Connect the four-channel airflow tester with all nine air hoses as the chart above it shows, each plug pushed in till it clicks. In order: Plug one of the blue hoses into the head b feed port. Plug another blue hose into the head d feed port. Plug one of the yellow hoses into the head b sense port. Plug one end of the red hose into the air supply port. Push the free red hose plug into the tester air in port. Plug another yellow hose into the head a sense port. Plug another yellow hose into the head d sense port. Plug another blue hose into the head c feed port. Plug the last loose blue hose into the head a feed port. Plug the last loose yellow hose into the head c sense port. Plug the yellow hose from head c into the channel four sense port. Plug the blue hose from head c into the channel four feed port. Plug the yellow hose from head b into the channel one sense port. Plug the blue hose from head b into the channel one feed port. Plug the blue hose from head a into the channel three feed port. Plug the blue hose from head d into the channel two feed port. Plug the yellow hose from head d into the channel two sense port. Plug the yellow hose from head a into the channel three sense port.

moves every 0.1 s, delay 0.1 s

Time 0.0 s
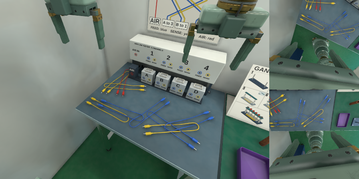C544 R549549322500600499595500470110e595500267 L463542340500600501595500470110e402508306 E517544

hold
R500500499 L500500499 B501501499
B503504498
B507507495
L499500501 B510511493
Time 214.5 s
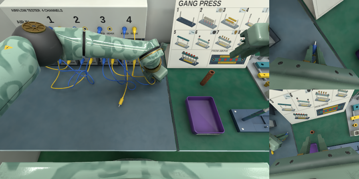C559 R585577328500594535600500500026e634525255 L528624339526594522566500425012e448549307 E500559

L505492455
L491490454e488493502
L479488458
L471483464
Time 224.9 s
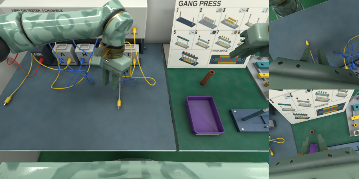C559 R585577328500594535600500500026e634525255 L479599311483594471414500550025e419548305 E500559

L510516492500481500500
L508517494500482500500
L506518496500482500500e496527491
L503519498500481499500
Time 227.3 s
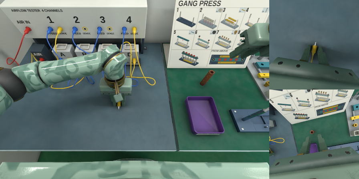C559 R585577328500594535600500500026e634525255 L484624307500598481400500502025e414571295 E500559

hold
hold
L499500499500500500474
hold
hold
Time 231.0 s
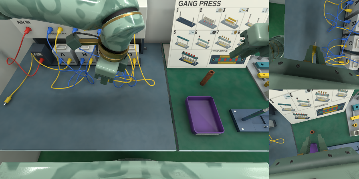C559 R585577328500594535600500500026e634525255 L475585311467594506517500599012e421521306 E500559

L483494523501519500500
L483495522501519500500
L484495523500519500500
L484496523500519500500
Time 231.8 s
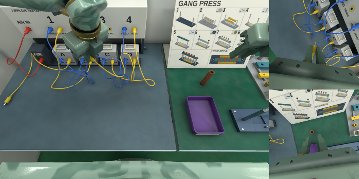C559 R585577328500594535600500500026e634525255 L461580331475594523568500573012e406514299 E500559

L484496522501519500500
L485497522501519500500
L485496523500519500500
L487498523500519500500
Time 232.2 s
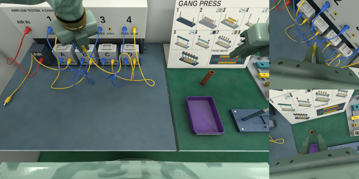C559 R585577328500594535600500500026e634525255 L454579341483594529587500550012e399515295 E500559

L488499525501519500500
L490502525500519500500
L493504525500519500500
L496507527501518500500
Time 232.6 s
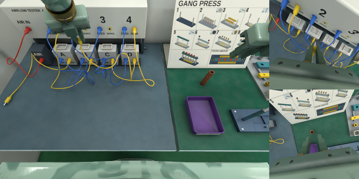C559 R585577328500594535600500500026e634525255 L449579352492594532597501523012e395517293 E500559

L499511530501515500500
L500510525501510500500
L500505512501505500500
hold
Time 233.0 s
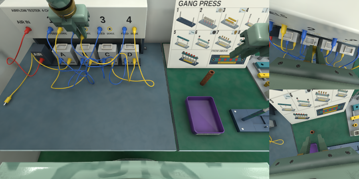C559 R585577328500594535600500500026e634525255 L447583364499594534600501501012e397521295 E500559

L500499499
hold
hold
L500499505
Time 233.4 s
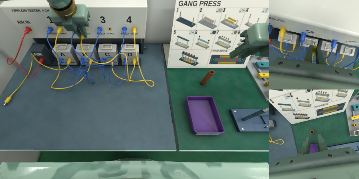C559 R585577328500594535600500500026e634525255 L448583365500594534600501500012e397521295 E500559

L500499510501501500500
L500499511
L500499509
L500499508501500500500
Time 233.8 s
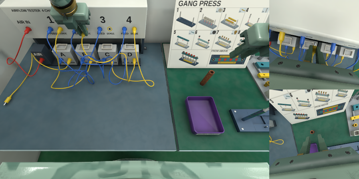C559 R585577328500594535600500500026e634525255 L448583368500594535600501499012e399522296 E500559

L500500508
L500500509
L500499510
L500499510
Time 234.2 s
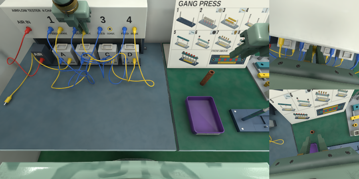C559 R585577328500594535600500500026e634525255 L448583372500594535600501499012e401522298 E500559

L500500510
L500500508
hold
L500499503
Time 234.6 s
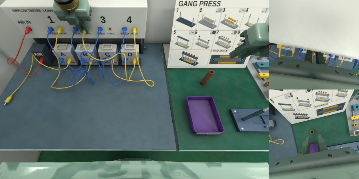C559 R585577328500594535600500500026e634525256 L448583374500594534600501499012e403523300 E500559

L500499501
L501499500
hold
hold
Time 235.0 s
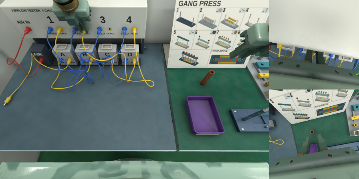C559 R585577328500594535600500500026e634525255 L447583373500594535600501499012e402523298 E500559

L501499501500500500514
hold
hold
hold
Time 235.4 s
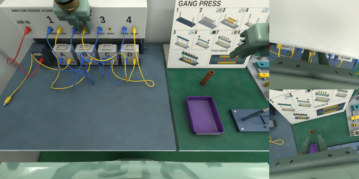C559 R585577328500594535600500500026e634525255 L448583373499594535600501499026e402522299 E500559

L499493496
L499482488501500500500
L499478479501495500500
L499483475500487500500
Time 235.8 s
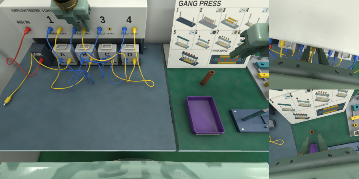C559 R585577328500594535600500500026e634525255 L448579371500594535600501499026e400520297 E500559

L499490474499483500500
L498494473499481500500
L495496473500481500500
L492497472500481500500
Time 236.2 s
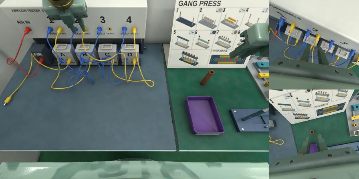C559 R585577328500594535600500500026e634525255 L447574360492593535598500522026e397515294 E500559

L488500474499481500500
L484501477499481500500
L481503479499481500500
L478503482499481500500
